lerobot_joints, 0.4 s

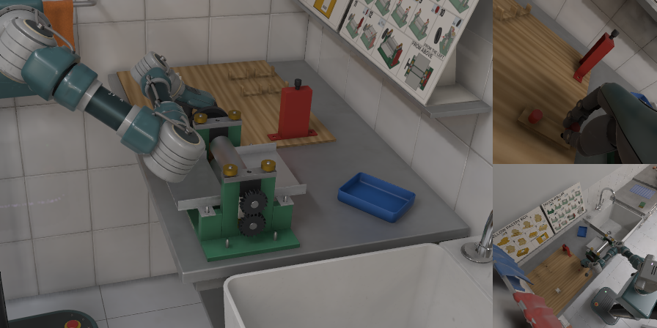R joints 55 30 -81 123 13 -94 85, 480 9 910, 16 1 -99, 99 -4 16, 5, tips 16 37 124, 24 51 126, 6 61 126, -10 43 56, -22 42 51. Torso joints 722. Base. Camera -12 -1479 1739, 33 79 -51, 93 -35 6
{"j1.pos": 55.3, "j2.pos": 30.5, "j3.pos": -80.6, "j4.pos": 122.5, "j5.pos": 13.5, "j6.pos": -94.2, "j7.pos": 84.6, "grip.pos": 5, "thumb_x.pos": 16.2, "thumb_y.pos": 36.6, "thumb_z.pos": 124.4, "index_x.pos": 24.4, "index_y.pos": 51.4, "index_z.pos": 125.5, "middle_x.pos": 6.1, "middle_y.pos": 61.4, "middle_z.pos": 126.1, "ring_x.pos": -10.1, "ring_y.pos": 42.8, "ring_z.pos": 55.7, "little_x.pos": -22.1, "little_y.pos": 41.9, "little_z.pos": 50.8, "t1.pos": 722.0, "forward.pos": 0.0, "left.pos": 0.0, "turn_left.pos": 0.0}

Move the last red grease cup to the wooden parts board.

{"j1.pos": 53.4, "j2.pos": 30.2, "j3.pos": -82.0, "j4.pos": 120.5, "j5.pos": 10.6, "j6.pos": -92.6, "j7.pos": 85.3, "grip.pos": 0, "thumb_x.pos": 16.2, "thumb_y.pos": 50.6, "thumb_z.pos": 119.2, "index_x.pos": 23.7, "index_y.pos": 49.4, "index_z.pos": 124.8, "middle_x.pos": 5.1, "middle_y.pos": 42.5, "middle_z.pos": 116.7, "ring_x.pos": -10.6, "ring_y.pos": 42.3, "ring_z.pos": 56.0, "little_x.pos": -21.3, "little_y.pos": 41.1, "little_z.pos": 50.7, "t1.pos": 722.0, "forward.pos": -0.1, "left.pos": 0.0, "turn_left.pos": 0.0}
